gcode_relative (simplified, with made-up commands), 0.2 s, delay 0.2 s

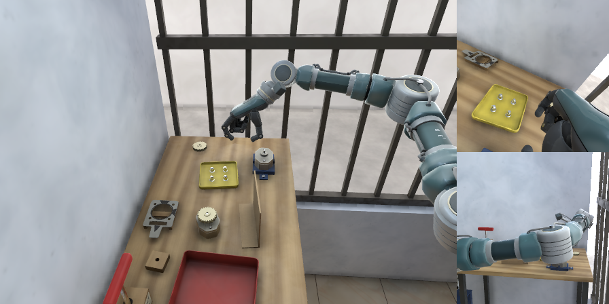R 313 -658 75, 16 27 -95, 93 -36 5, 30, tips 15 16 111, 15 78 112, 7 44 73, -10 40 65, -22 39 59. Base. Camera 554 81 621, -21 -77 -60, -96 28 -3

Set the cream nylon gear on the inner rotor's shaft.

G91 G1 X34.4 Y-33.9 Z-3.3 A-4.6 B3.2 C-0.4 S33.6
